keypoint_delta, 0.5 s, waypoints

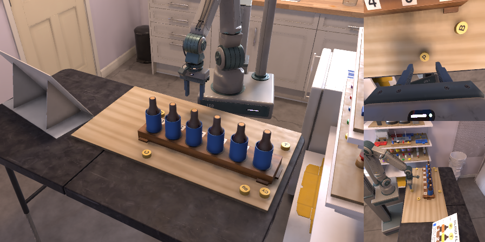R 45 746 1234, 0 100 0, -87 0 49, 55. Base. Camera 851, -1 58 81, 100 1 0

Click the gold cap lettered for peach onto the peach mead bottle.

R499544500 B500500500
